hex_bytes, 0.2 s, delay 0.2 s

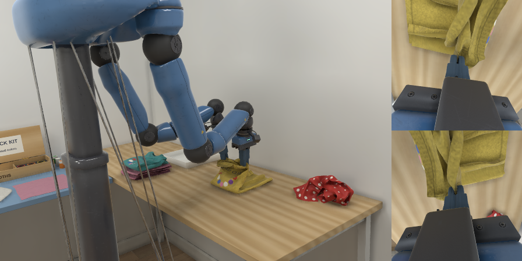R 170 450 1453, -2 99 12, 81 -6 59, 4. L 94 450 1558, 11 99 -5, -81 6 -58, 2. Base. Camera 1368, -1 20 98, 100 7 0

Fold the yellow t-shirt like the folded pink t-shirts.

7EC8C688888280A80CFFF7F873E88B78D8127F7FFF800800800
